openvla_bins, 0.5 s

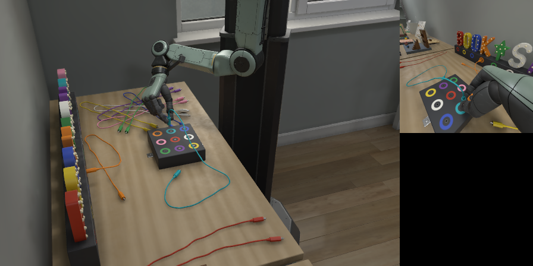R -119 -57 1468, 40 90 16, -66 41 -63, 0, tips 18 43 148, 21 69 150, 8 54 76, -14 51 68. Base. Camera 840, -1 -85 -53

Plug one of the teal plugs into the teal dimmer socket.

128 131 130 127 128 128 1 128 122 130 127 134 130 128 128 128 128 128 128 128 128 128
